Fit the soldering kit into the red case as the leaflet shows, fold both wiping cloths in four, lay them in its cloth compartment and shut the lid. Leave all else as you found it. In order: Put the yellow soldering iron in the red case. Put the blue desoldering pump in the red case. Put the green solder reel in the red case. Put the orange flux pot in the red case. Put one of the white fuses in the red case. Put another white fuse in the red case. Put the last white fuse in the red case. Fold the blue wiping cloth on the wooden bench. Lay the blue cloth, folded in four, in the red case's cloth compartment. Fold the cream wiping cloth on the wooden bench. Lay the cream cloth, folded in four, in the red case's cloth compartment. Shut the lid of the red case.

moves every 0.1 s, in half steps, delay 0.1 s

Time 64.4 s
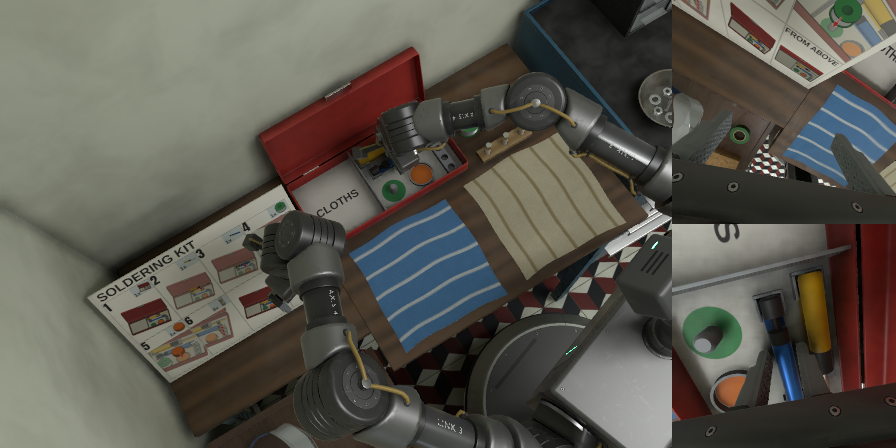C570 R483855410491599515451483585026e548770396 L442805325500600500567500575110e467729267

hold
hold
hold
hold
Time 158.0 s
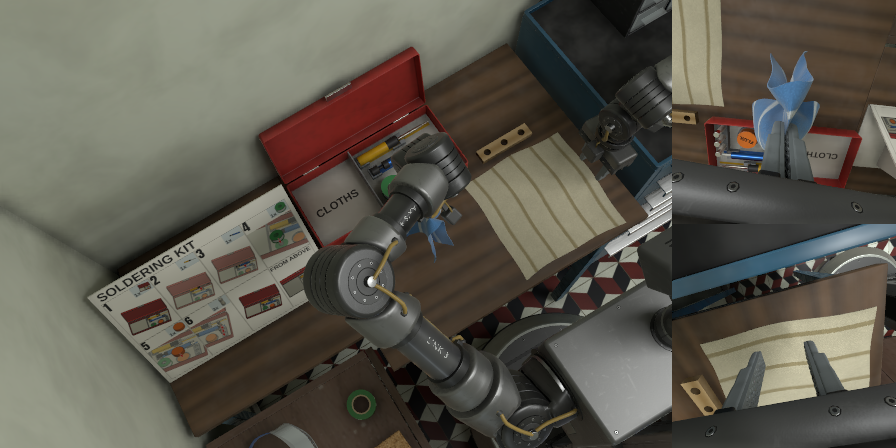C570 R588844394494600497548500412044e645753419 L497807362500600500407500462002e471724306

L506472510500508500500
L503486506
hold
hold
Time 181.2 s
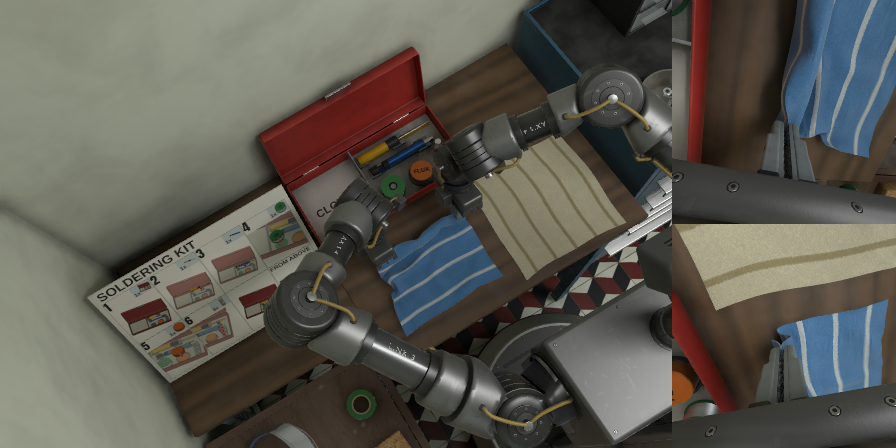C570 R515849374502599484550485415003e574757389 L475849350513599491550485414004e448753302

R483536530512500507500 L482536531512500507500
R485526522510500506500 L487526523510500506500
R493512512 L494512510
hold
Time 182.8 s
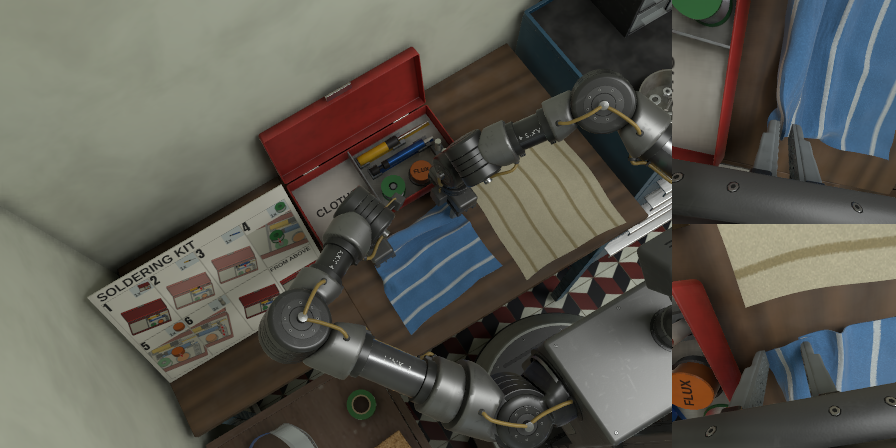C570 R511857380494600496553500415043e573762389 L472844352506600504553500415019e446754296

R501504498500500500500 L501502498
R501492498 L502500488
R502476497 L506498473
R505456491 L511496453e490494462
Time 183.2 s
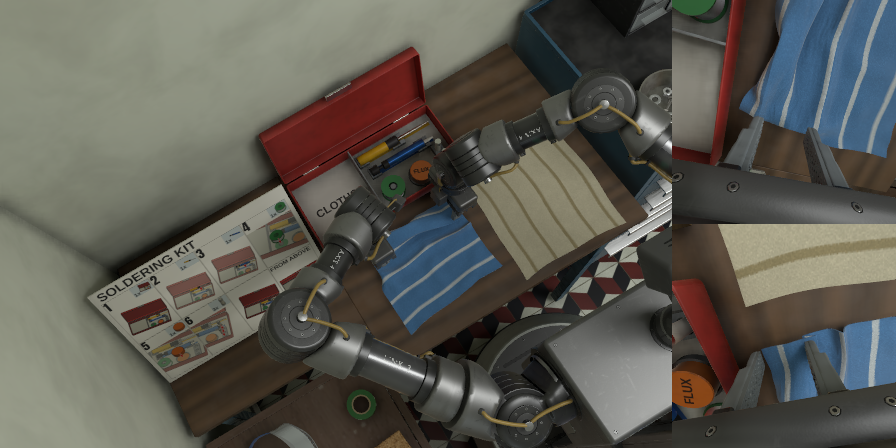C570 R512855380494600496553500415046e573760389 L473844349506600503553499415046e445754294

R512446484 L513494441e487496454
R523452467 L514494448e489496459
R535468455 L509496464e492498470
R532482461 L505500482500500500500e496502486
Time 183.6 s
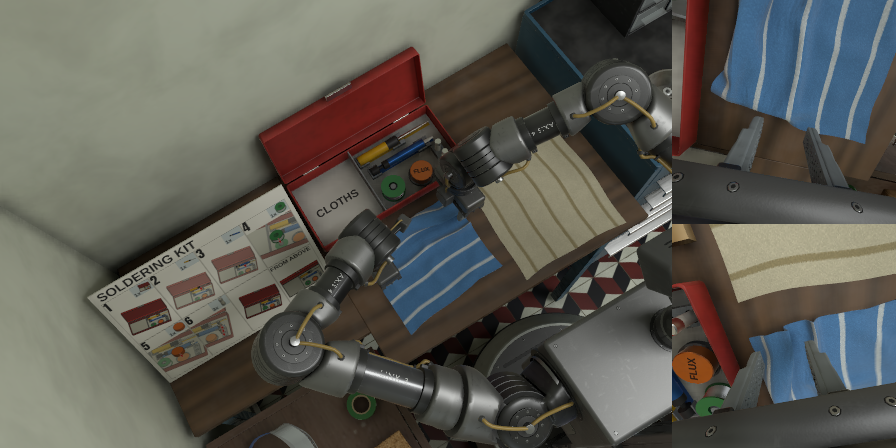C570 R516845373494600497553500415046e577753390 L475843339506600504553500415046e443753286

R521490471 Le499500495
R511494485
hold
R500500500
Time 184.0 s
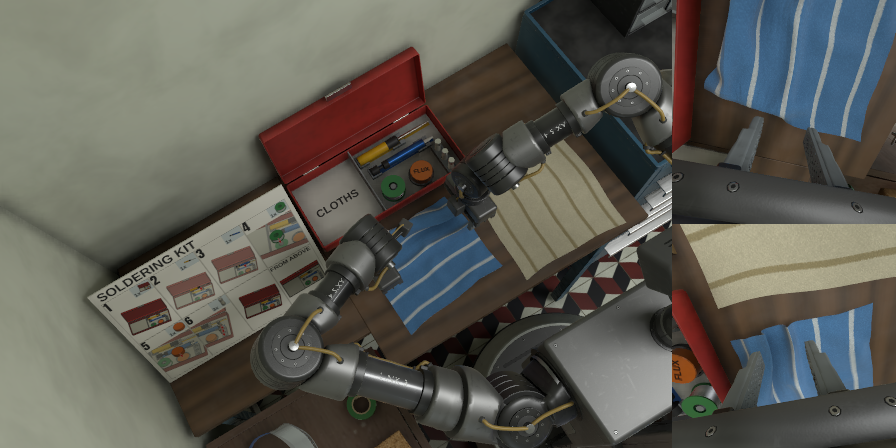C570 R519844370494600496553500415046e579751390 L475843338506600504553500415046e443754285

hold
R500500500 L500498500
R500490500e500484496 L500490500e498490499
R500474500e500468496 L500474500e498474499
R501458498e501458498 L500458500e501460498
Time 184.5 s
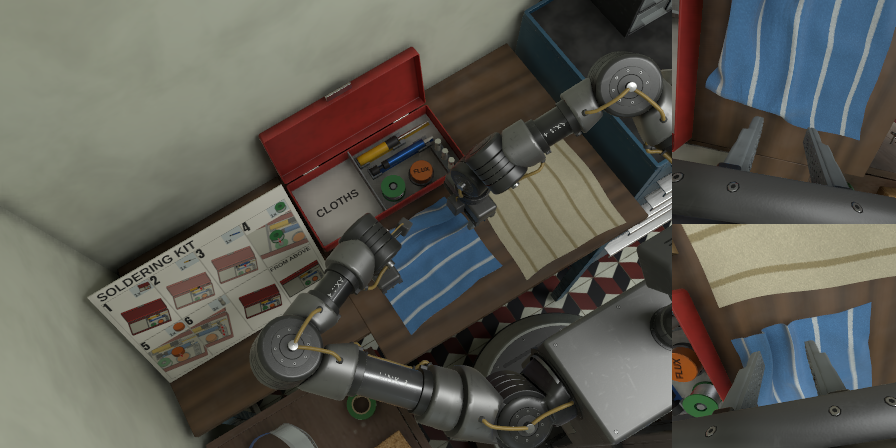C570 R519841370494600496553500415046e579748390 L475840338506600503553500415046e443751285

R503448499e503454499 L502448501e502454497
R502452501e503456499 L502450501e501456498
R499460502e500460500 L500458500e498460499
R500462500e498460499 L500462500e498462499
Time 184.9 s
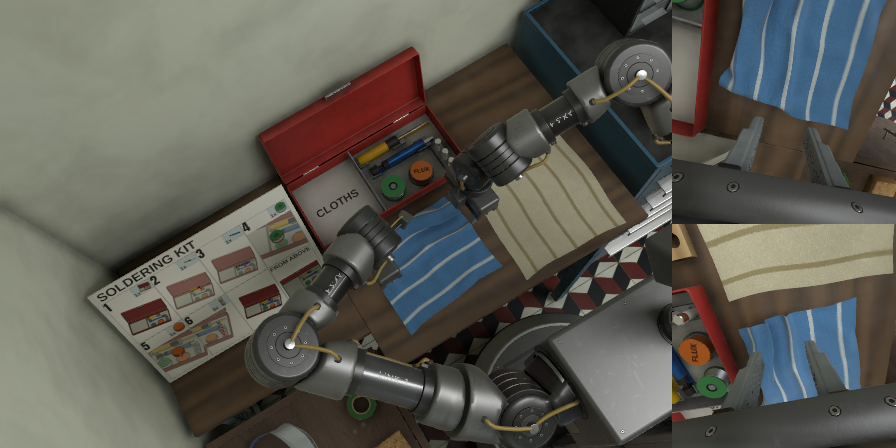C570 R519832370494600496553500415046e579740390 L475831338506600504553500415046e443744285

R500464500e497462501 L500466500e499462502
R500478500e496474502 L501480498e498472503
hold
hold
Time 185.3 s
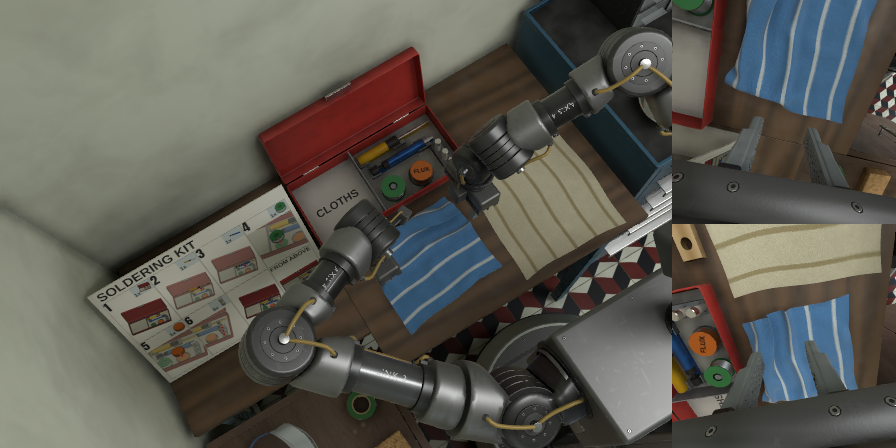C570 R519826370494600496553500415046e578733390 L475825338506600504553500415046e443736285

L499500502
hold
hold
R506504494 L506504494
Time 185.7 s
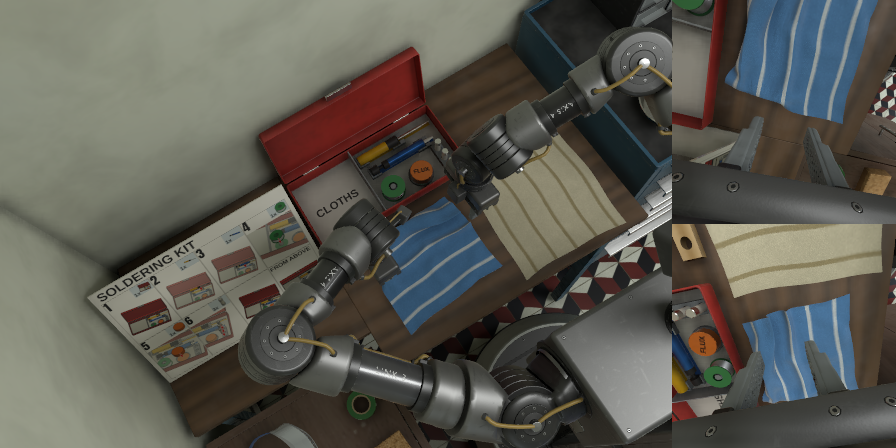C570 R519826370494600496553500415046e579733390 L475826338506600504553500415046e443736285

R510514487 L510514487
R519530471 L517530470
R526546455 L527548453
R534556444 L534558444
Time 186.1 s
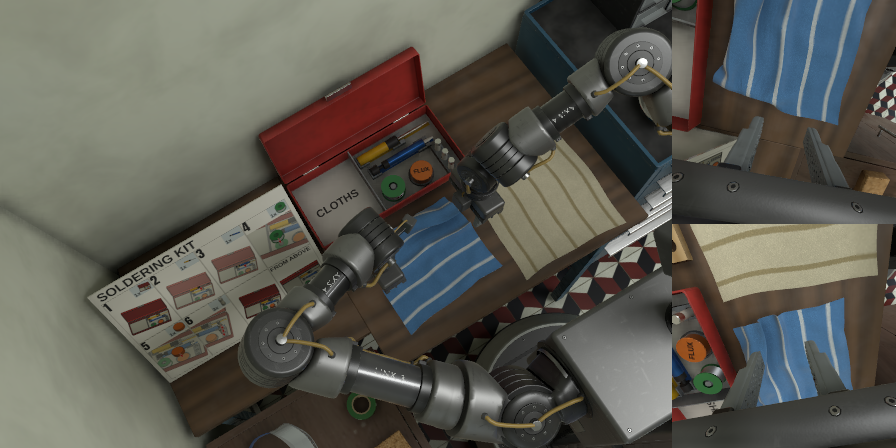C570 R522832364494600496553500415046e578737391 L479832332506600504553500415046e441740284

R538562437 L538564437
R535564442500498500500e476538493 L535566442501500498500e490542501
R530566451 L532568452e496530516
R520562470 L521564468e501520526
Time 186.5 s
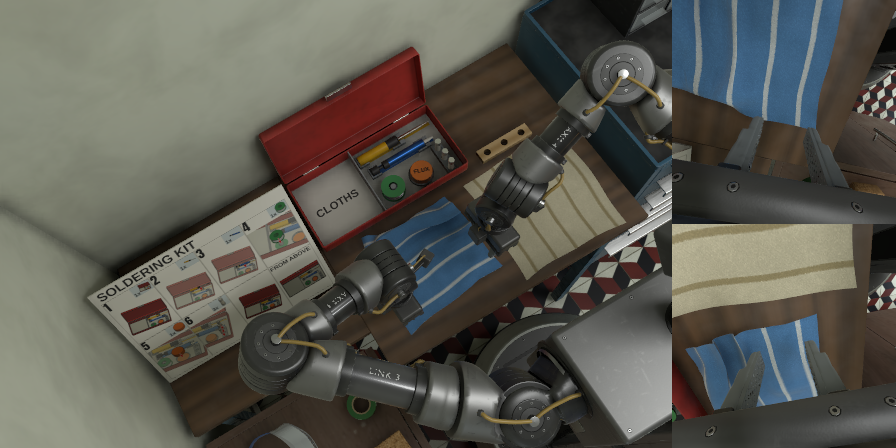C570 R529845353494600496554500416046e574743390 L486844321506600504553500415046e439747284

R510558487 L511560485e497538521
R504548498 L502548497e493554508
R500534500 L500534500e493546501
R498518499500500500488 L498520499500500500489e495530497
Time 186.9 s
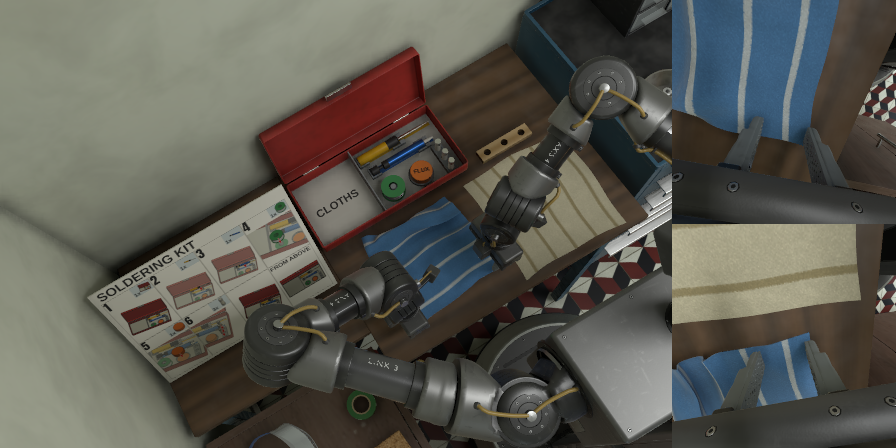C570 R531857350494600496554500416046e570753390 L488857319506600504553500415046e438757288

Le498522496
R500506500500502500490 L502504501500500500490
R500506500500500500490 L499504502500500500490
R500504500500500500490 L499504502500500500490
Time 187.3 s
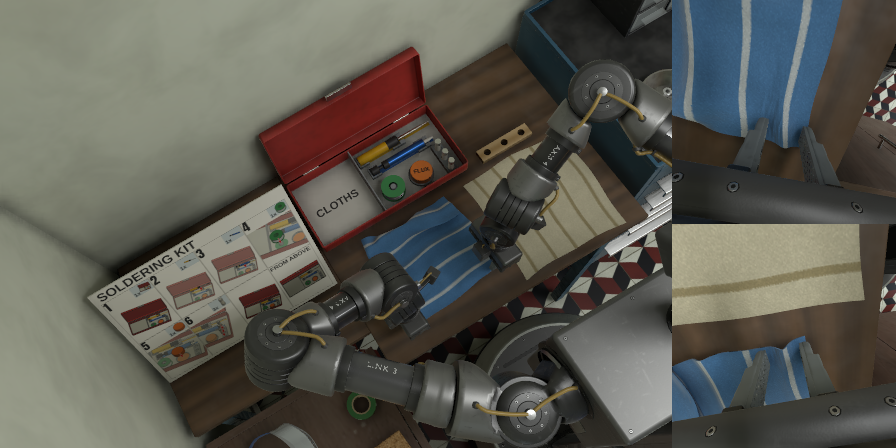C570 R531857350494600497553500415035e570754389 L488857318506600504553500415036e438759288

R500504500500500500490 L499504502500500500490
R499504502500500500490 L500504500500500500490
R499504502500500500490 L500504500501500498490
R501504503498500499490 L499504502501500498490
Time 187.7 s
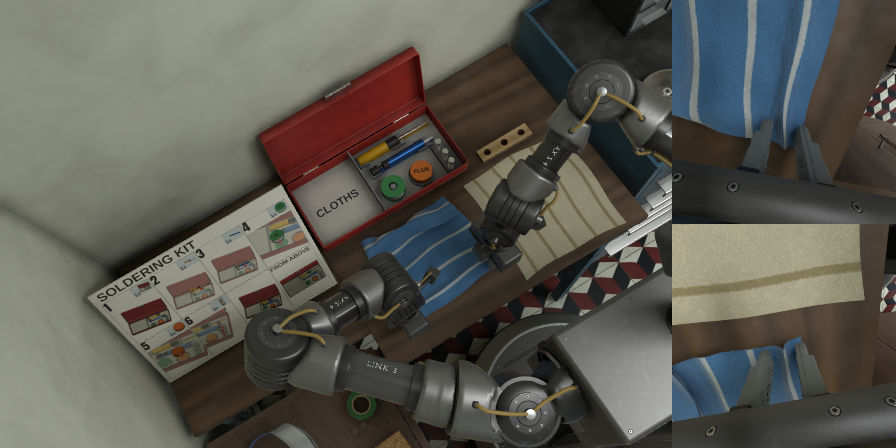C570 R531857350494600497553501415025e570754389 L488857318506600504553500415019e438759288

R502504501498500499491 L499504502500500500492
R500504500500500500492 L499504502500500500492
R499504502500500500492 L500504500500500500495
R500504500500500500493
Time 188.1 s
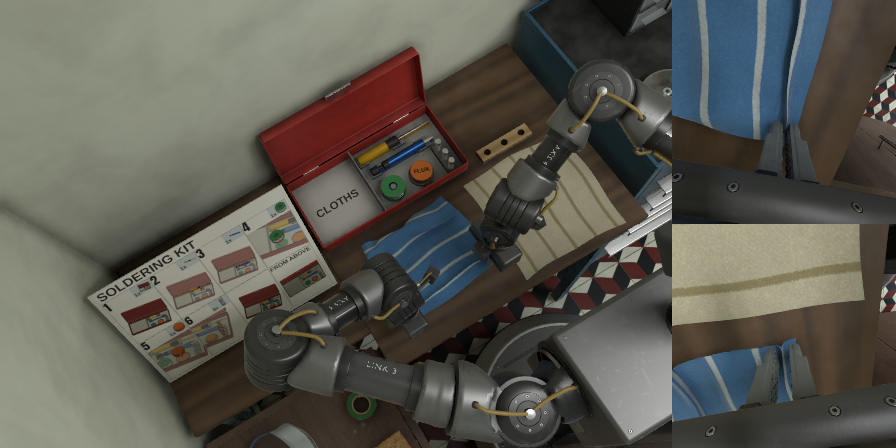C570 R531857350494600497553500415006e570754389 L488857318506600504553500415006e437759287

hold
hold
R501504503500498500495
hold
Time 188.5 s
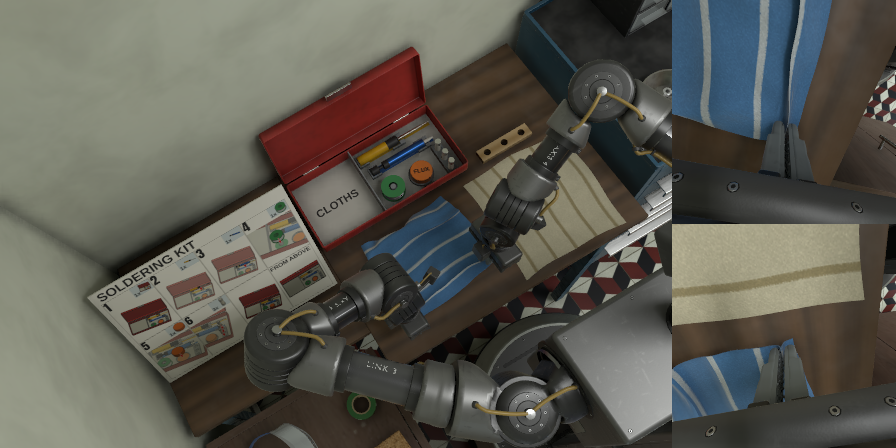C570 R531857350494600497554500416002e570754390 L488857318506600504553501415002e438759288

hold
hold
R500492500497502498500 L499492502497500498500
R500476500495502497500 L497476501495502497500
R501452498491502495500 L496450502491502495500
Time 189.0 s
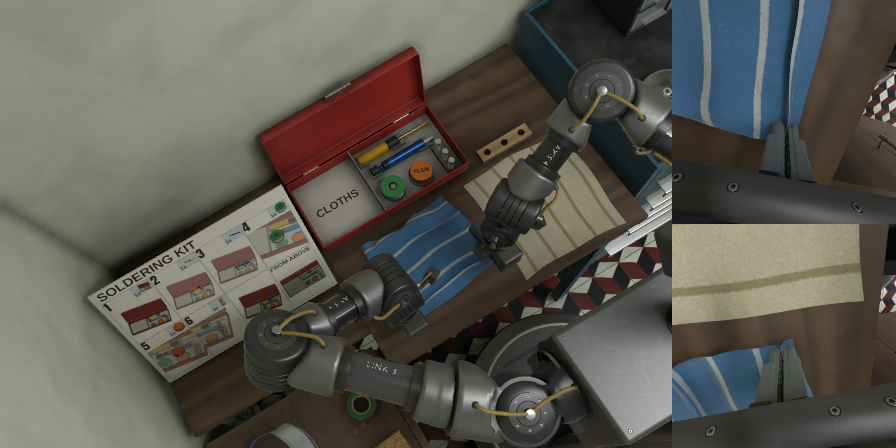C570 R531857350494600496553500415002e571754390 L488857318506600503553500415002e438759287

R503432495490502494500 L499430502488502493500
R504424493489502491500 L499422502486502492500
R504422493487502490500e521450503 L498422499486504492500
R503420490486504492500 L498422496486504492500
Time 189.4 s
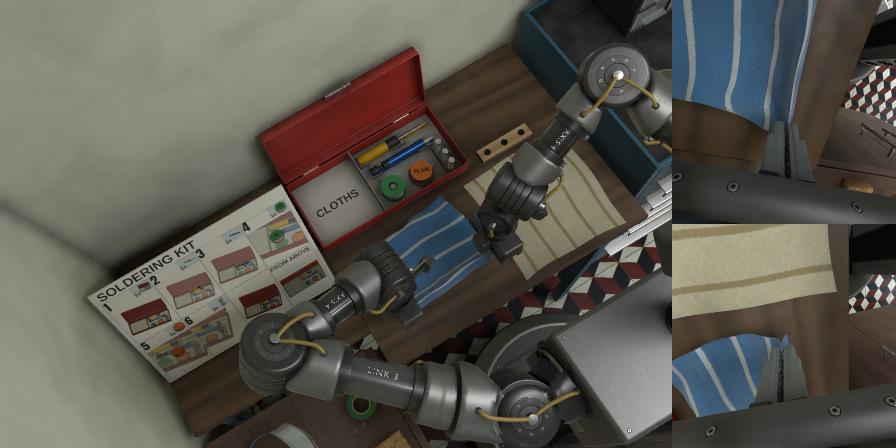C570 R531844349498599489552491415002e574746392 L487843319511599496552491415002e439749284

R505418487486502492500 L499420493486502492500e514444480
R508416482486500492500 L504416489486500492500e515444478
R510414478486500492500 L506412485488500493500e515448474
R513412477489502491500 L508412482488500493500e517452475
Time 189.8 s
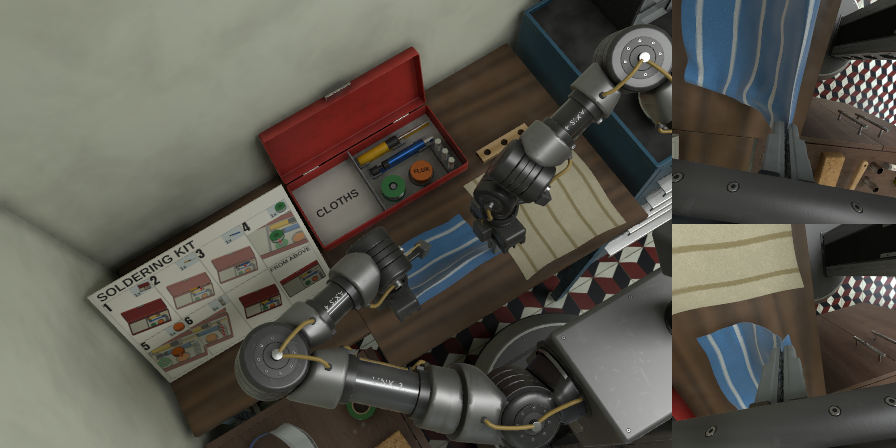C570 R533824345504597478550479416002e581733392 L487824317517597485550479416002e442735278

R514412476487500490500 L509414480486500492500e517456478
R515416469486500492500 L510418474486500492500e521452475
R518422464486500492500 L514422467484500491500e526444474
R525430457484500491500 L521428459484500491500e525452473
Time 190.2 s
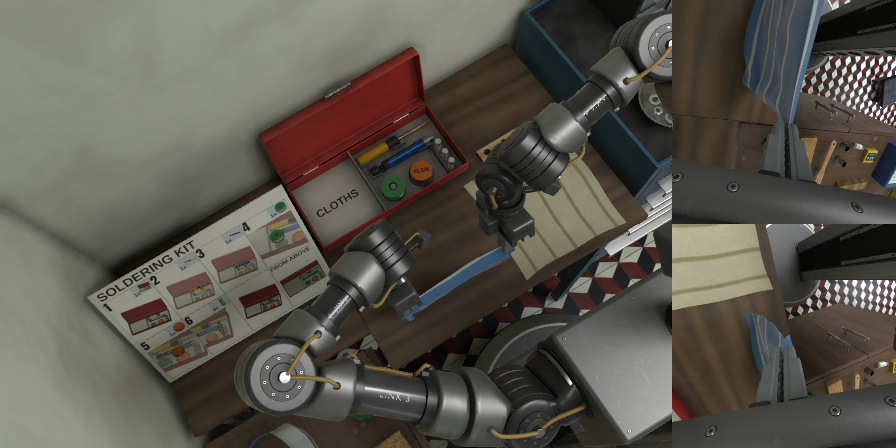C570 R535805340510595469548468418002e585725391 L489805312522595477548468418002e446724272

R528440451484500491500 L526438455484502491500e518468473
R523458460486500492500 L522458462486502492500
R515476474492500493500 L513476473490500494500
R507490488496500495500 L506490485
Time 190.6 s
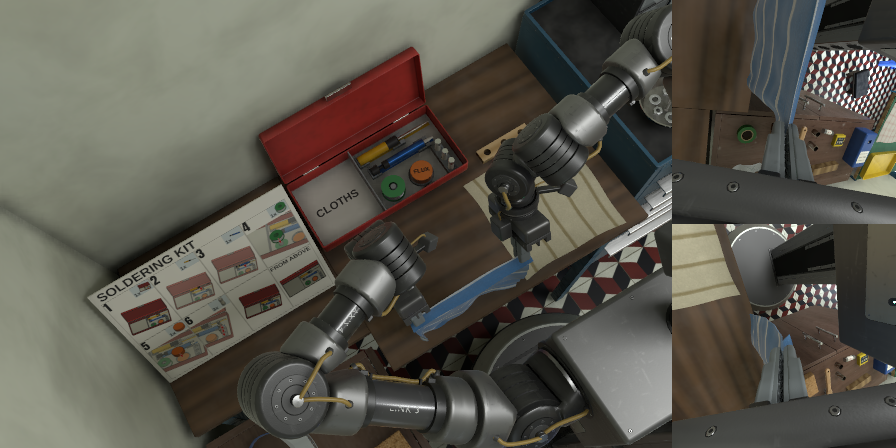C570 R541794331515590460546458422002e587723391 L494794303528590467546458422002e449719267

hold
hold
hold
hold
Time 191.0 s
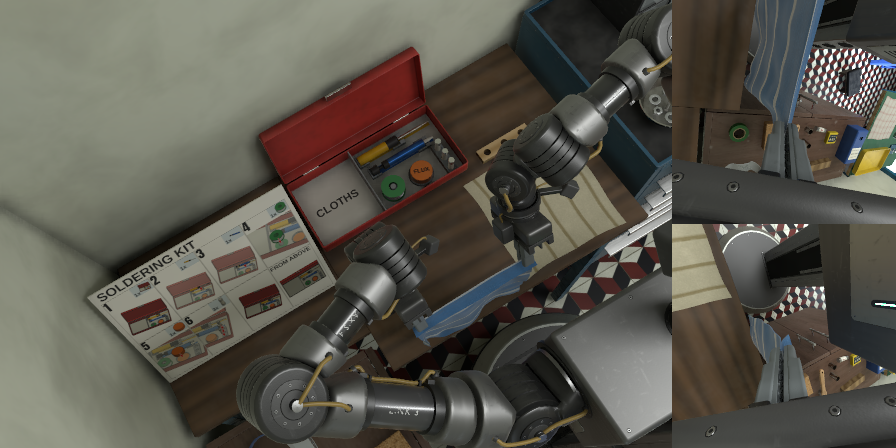C570 R541793330516590459545456422002e587724391 L494793302529590466545456422002e449720266

R500500500
hold
hold
hold
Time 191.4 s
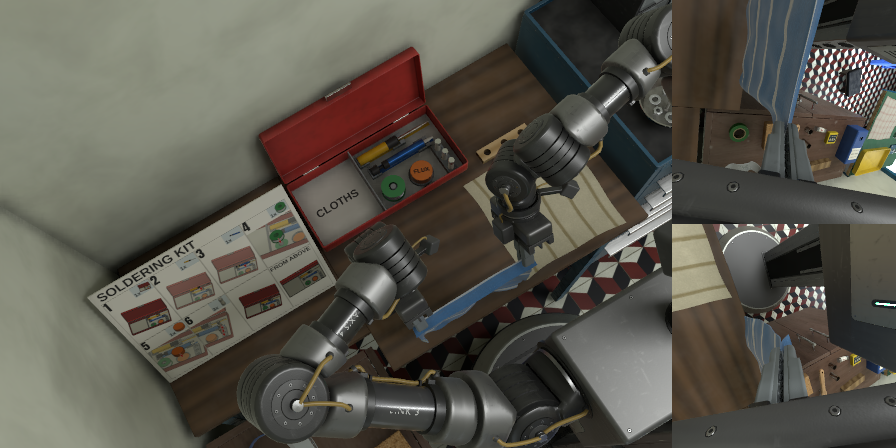C570 R541793330516590459545456422002e587723391 L494793302528590466545456422002e449720266

hold
hold
hold
hold
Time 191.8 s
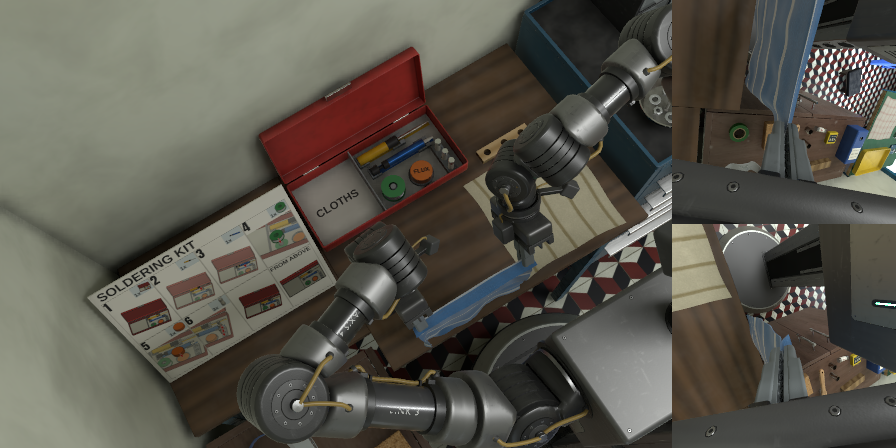C570 R541793330516590459545457422002e587723391 L494793302528590466545456422002e449720266

hold
hold
hold
hold
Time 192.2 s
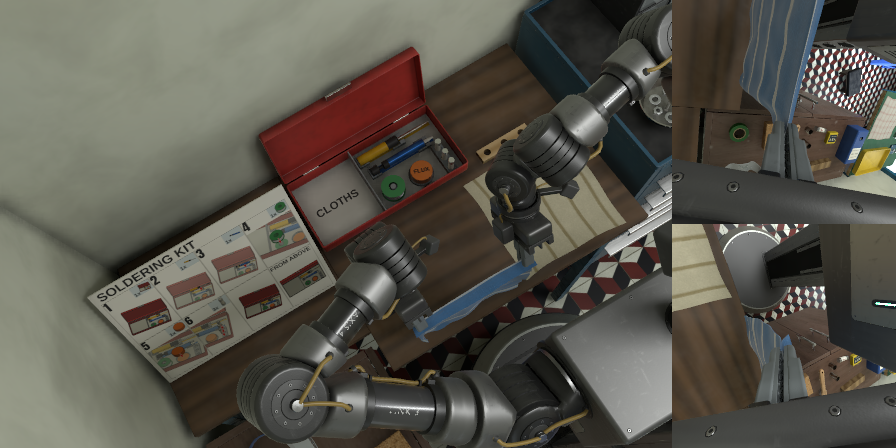C570 R541793330516590459545457422002e587723391 L494793302528590466545456422002e449720266

hold
hold
hold
hold
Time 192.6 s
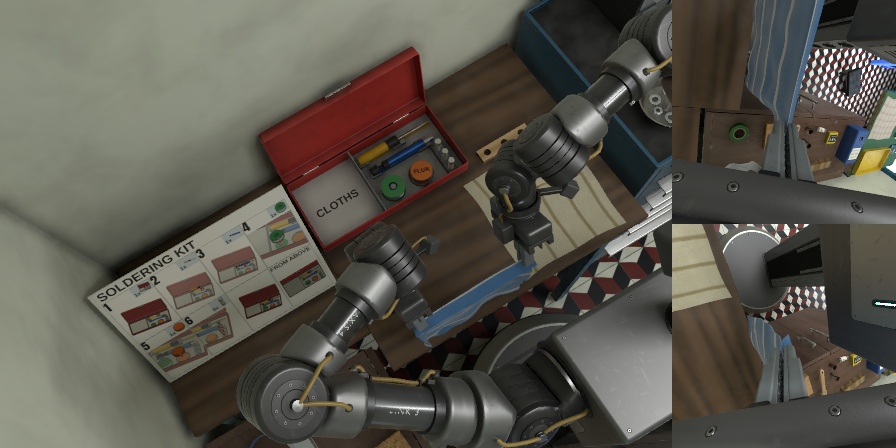C570 R541793330516590459545457422002e587723391 L494793302528590466545456422002e449720266

hold
hold
hold
hold
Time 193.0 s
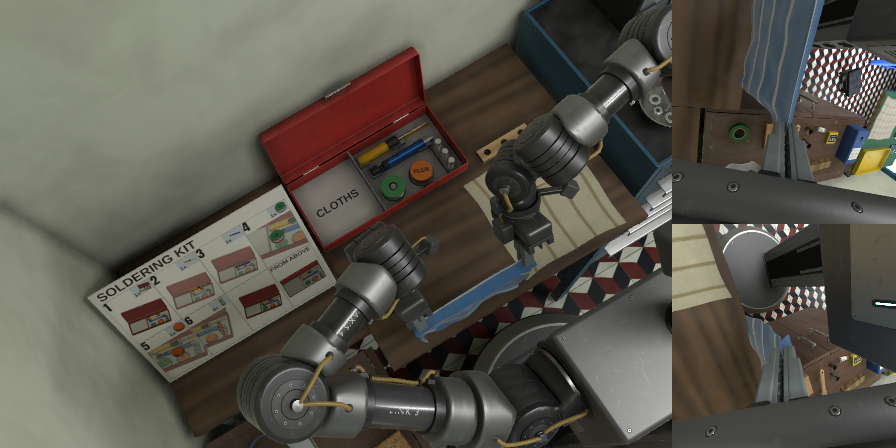C570 R541793330516590459545457422002e587723391 L494793302528590466545456422002e449720266

hold
hold
hold
hold
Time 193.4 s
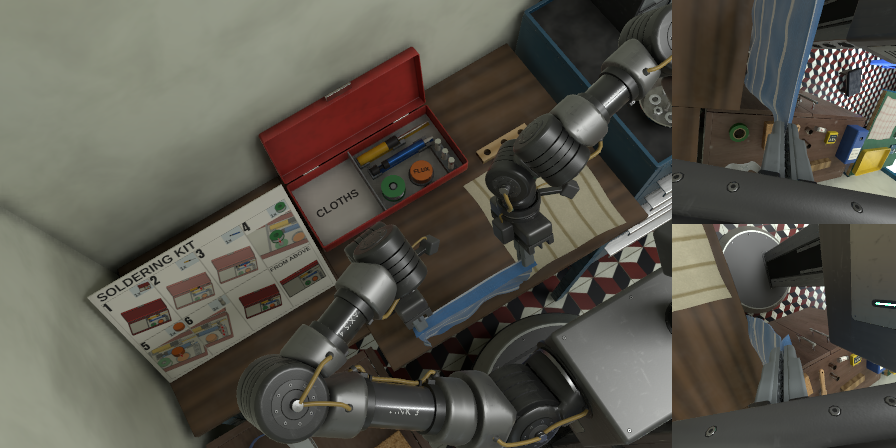C570 R541793330516590459545457422002e587723391 L494793302528590466545456422002e449720266

hold
hold
hold
hold
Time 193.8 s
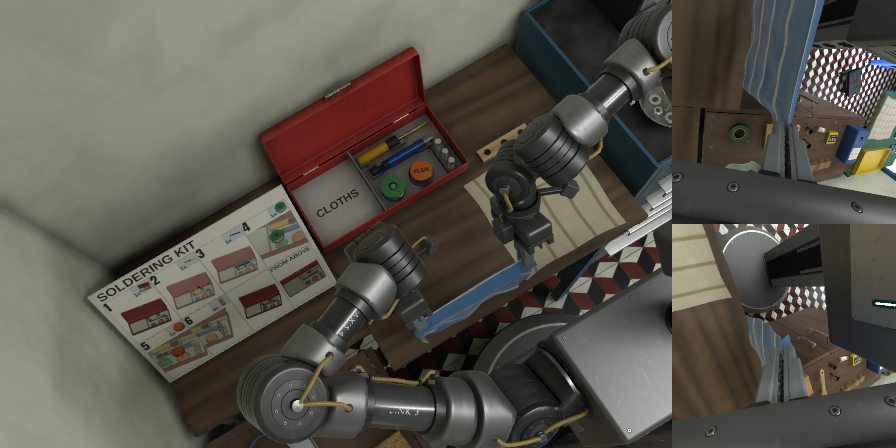C570 R541793330516590459545457422002e587723391 L494793302528590466545456422002e449720266

hold
hold
hold
R497512505 L497512505
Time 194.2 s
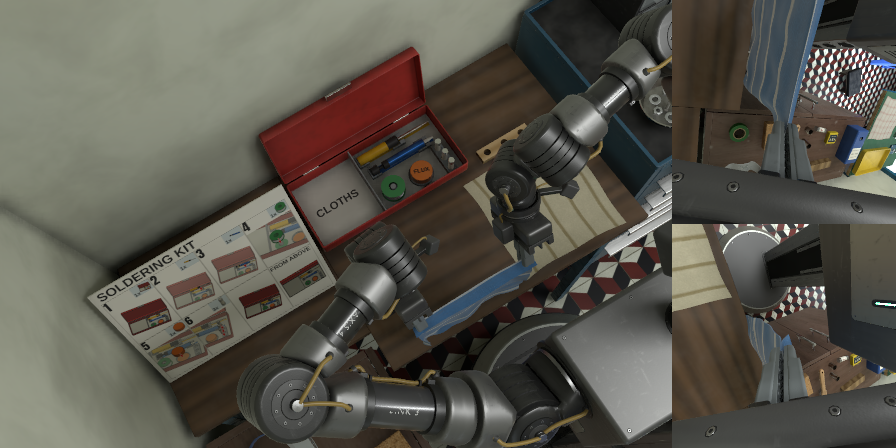C570 R541793330516590459545457422002e587723391 L494793302528590466545456422002e449720266

R493526512502500501500 L493526512502500501500
R487542523505500503500 L487542523505500503500
R482554531507500504500 L481552533509500505500
R477556540509500505500 L476556542509500505500
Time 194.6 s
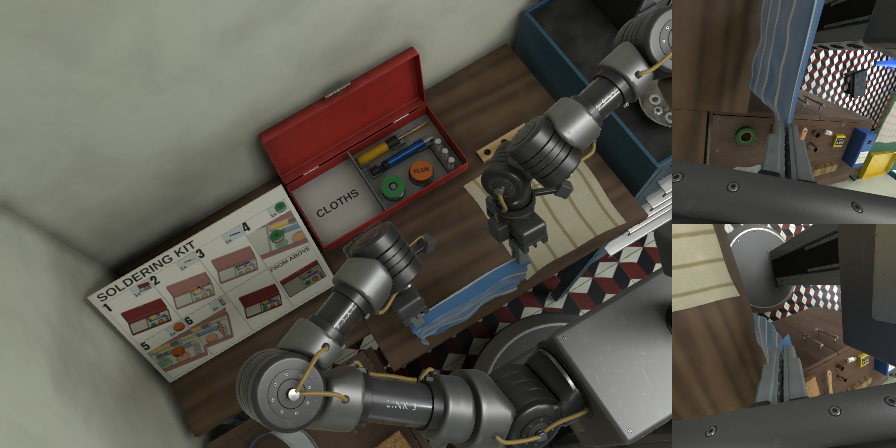C570 R539800333515591461546459421002e585726392 L492800306527591468546459421002e448722269

R473558547510500506500 L473558547510500506500
R471558550509500508500 L471558550509500508500e494518538
R470558552508500507500 L470558552508500507500e496520544
R471560555507500504500 L469560554507500504500e495526545
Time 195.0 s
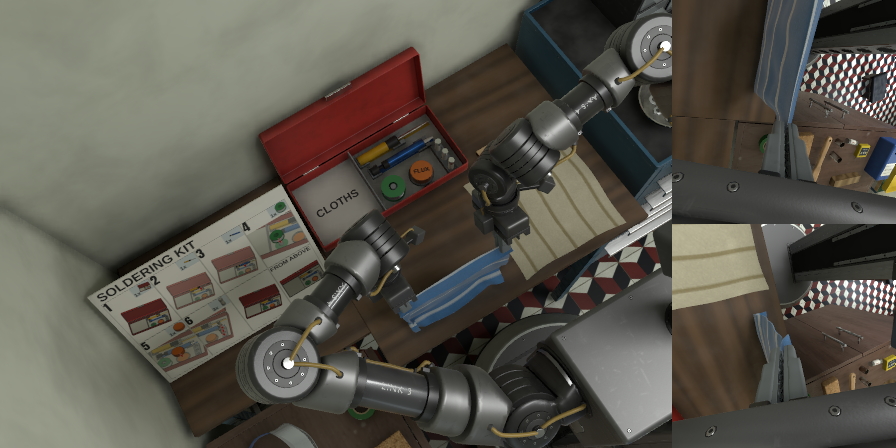C570 R532814345511594468548467419002e582732393 L485814317523594475548466419002e445729280

R471562555507500504500 L469560554507500504500
R468564553507500504500 L469564554509500505500
R469562551509500505500e481528496 L470564552509500505500
R471562550509500505500e482526495 L471562550509500505500
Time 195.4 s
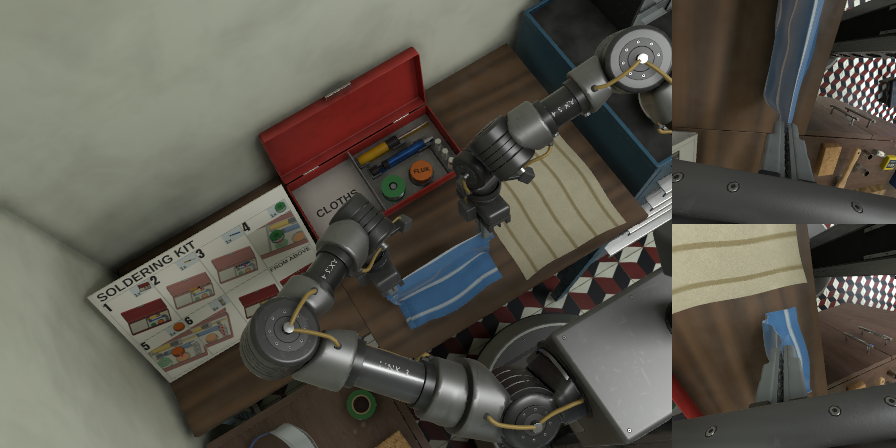C570 R526826355509595472548471417002e579738393 L480826327521595479548471417002e444734287

R473564547509500505500 L471564550510500506500
R473564547510500506500 L473564547510500506500e490554526
R474564545512500507500 L474564545510500506500
R476560542512500507500 L475560543512500507500
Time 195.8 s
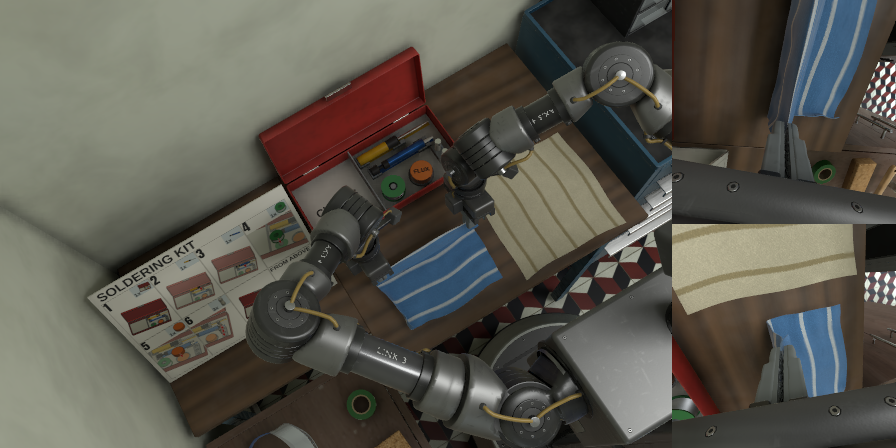C570 R520841366505598479550480416002e574747391 L473841339517597485549479416002e443746297

R477558540512500507500 L476556542514500508500e494544515
R478552538513500510500 L478552538514500508500e492550509
R479544537513500510500 L479546537514500508500
R482534531512500507500e495532501 L482534531512500507500
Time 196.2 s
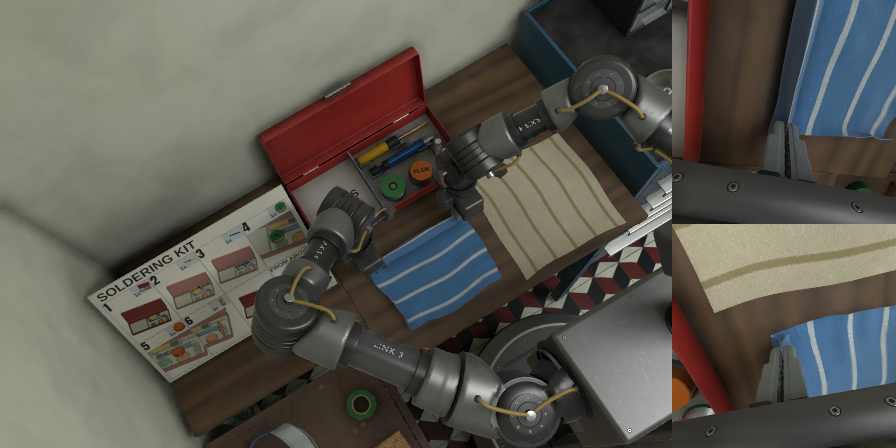C570 R515852373500599487550489414002e571752391 L468852346512599493550488414002e442753299

R487524523509500505500e496528502 L487522523510500506500
R494512510505500503500 L494510510
L498502503
hold
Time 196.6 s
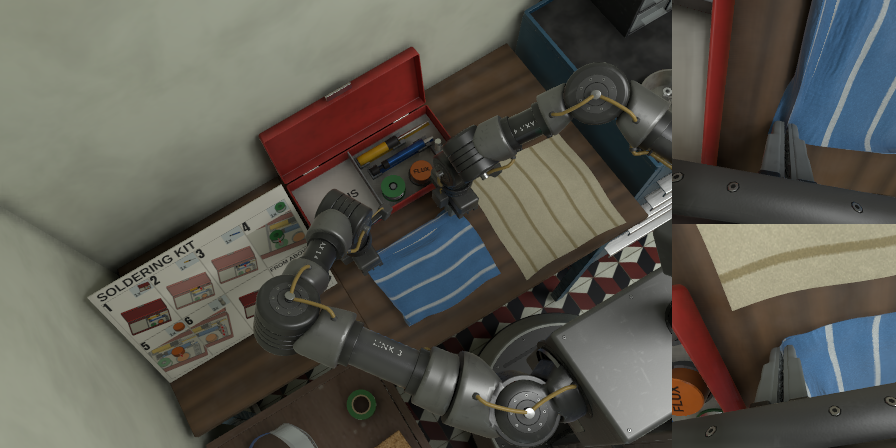C570 R513856378497600492551495414002e570757391 L466856350509600499550494414002e442757301

hold
hold
R501500503500500500512 L499500502502500501512
R499500506 L497500505
R493500512 L494500510500500500500
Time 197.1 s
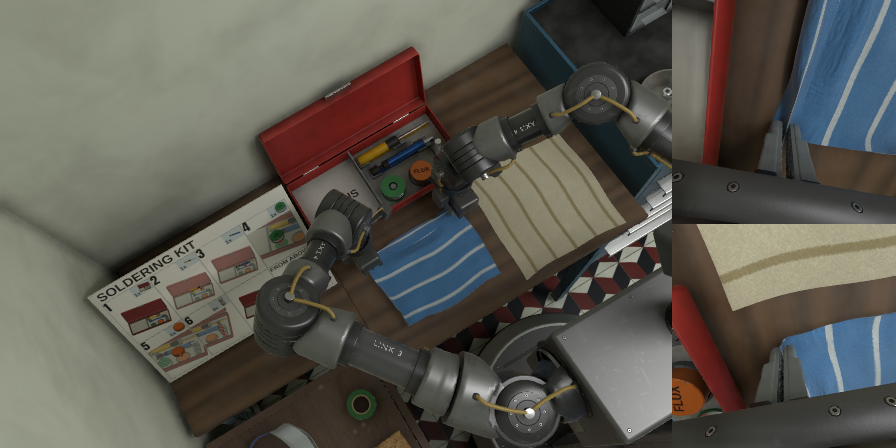C570 R513856378497600492551495414015e570758391 L466856351509600500550495414014e442757300

R488498516 L491498520
R486494524 L487494527
R484486528 L485486526
R489462519 L490462517
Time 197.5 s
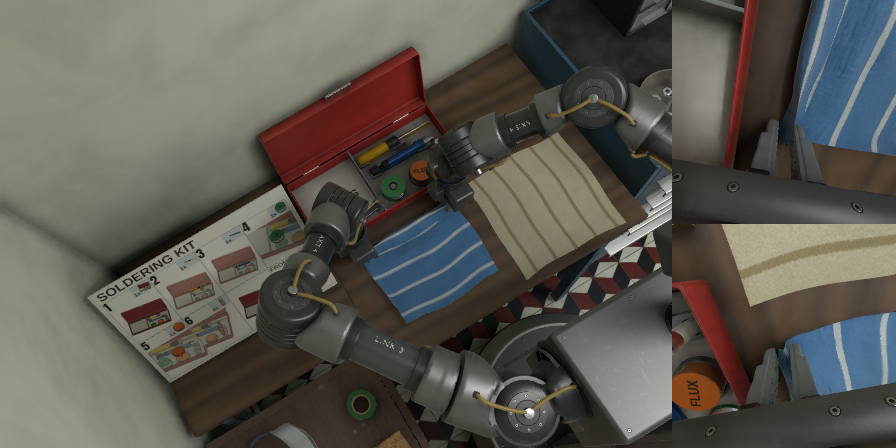C570 R510855383497600492551494414014e569758389 L463855356509600499550495414014e443756304

R499440502502500501512 L499438502500500500512
R518442473503500502500 L517442475503500502500
R534462448503500502524 L533462450505500503524
R541482436505500503500 L540482433505500503500e486486448
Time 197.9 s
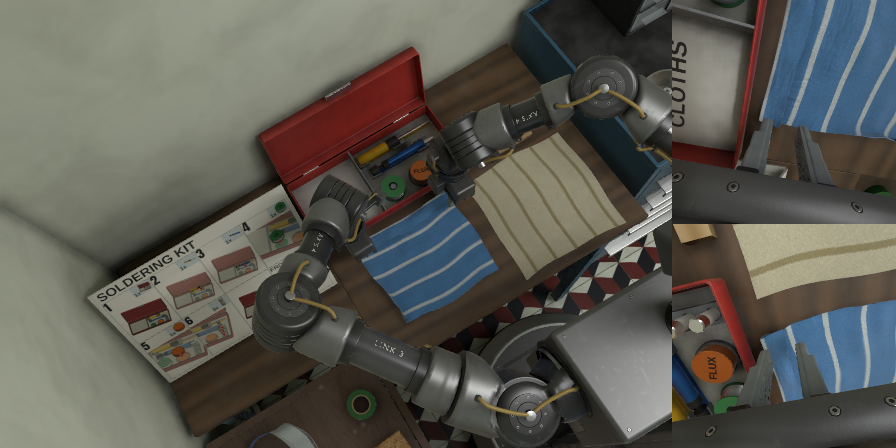C570 R513844378496600494551497414040e573749391 L466844351508600501550497414040e442751297

R541494436505500503506 L540494433503500502506
R532500452e509488505 L531500449502500501500
R521500468502500501500e503490499 L521502468502500501500
R509500484e499496497 L510502487
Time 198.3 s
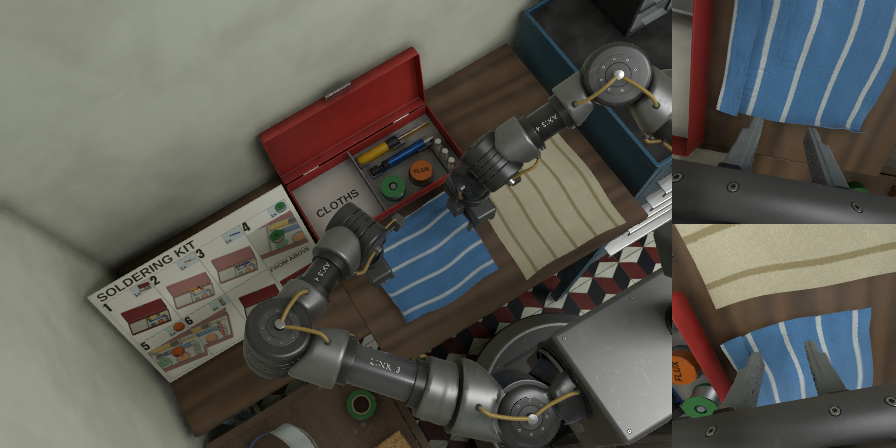C570 R520843368494600497551500414046e575747392 L473843340506600504550500414046e440750290

hold
L500500500
hold
R502502501
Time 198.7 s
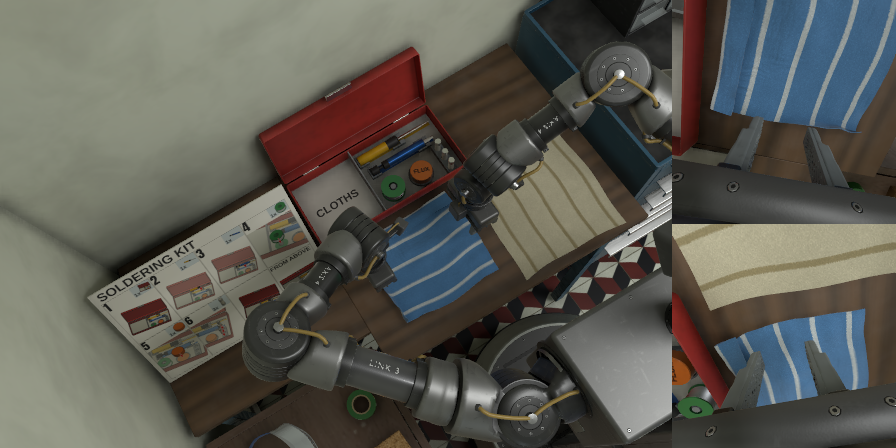C570 R520843367494600497551500414046e575747392 L473844340506600504550500414046e440750289

R501510503 L501508503
R500520504 L500520504
R496534507 L498536508
R494546510 L496546511
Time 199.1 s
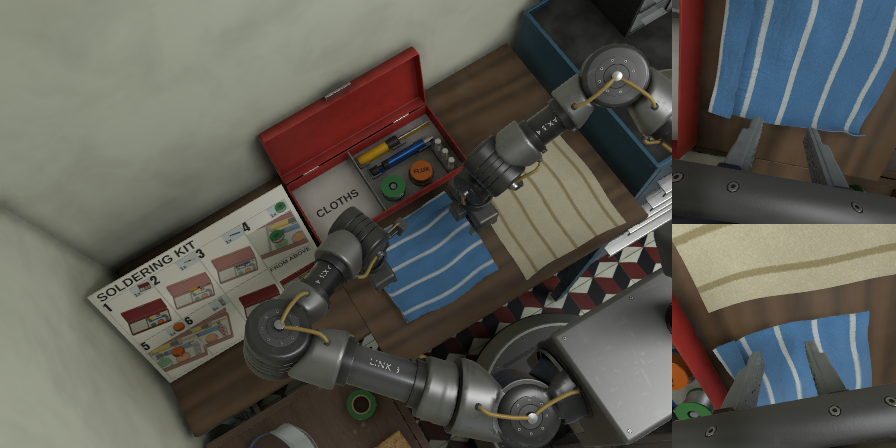C570 R520848368494600497551500414046e574750393 L473848341506600504550500414046e439753291

R494546510 L496546511
R498540508 L498540508
R500530504 L500530504
R500520500500500500488 L502520501500500500488
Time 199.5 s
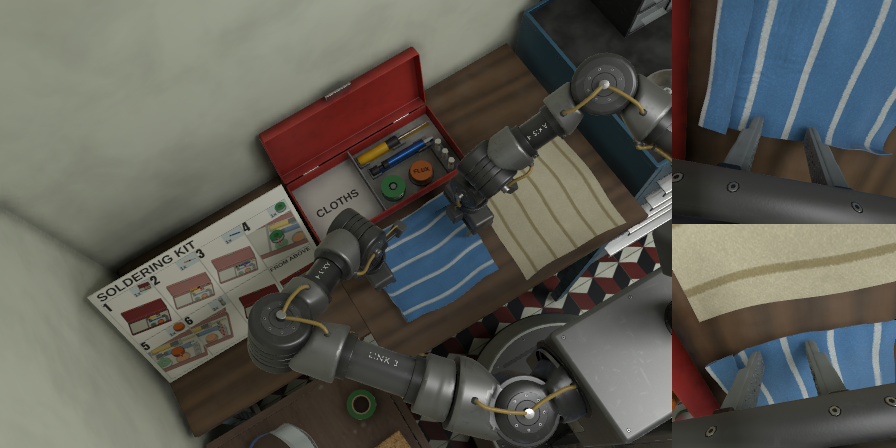C570 R519856370494600497551500414046e573756393 L472857343506600504550500414046e439758294

R501510498500502500500
R501504498500502500490 L501504498500500500490
R500506500500500500490 L500504500500500500490
R499506502500500500490 L500504500500500500490
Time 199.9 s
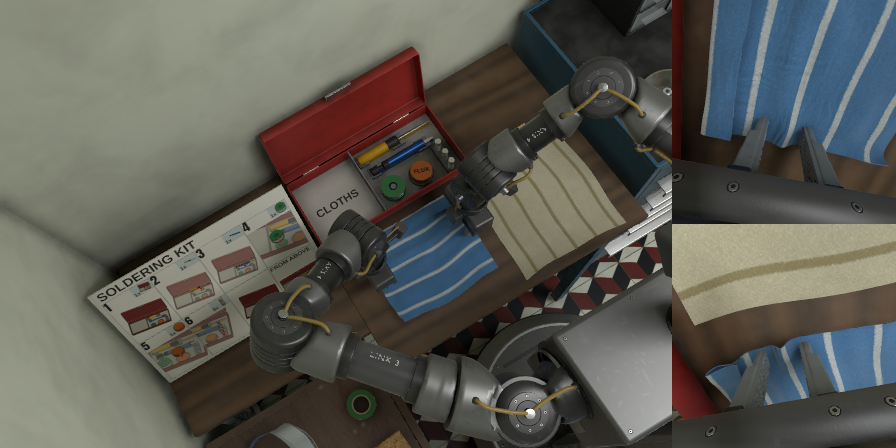C570 R519857369494600497550500413034e572757393 L472857342506600504550500414036e439759294

R500504500500500500490 L500504500500500500490
R500504500500500500490 L499504502500500500490
R500506500500500500490 L499504502500500500490
R500506500500500500490 L500504500500500500490
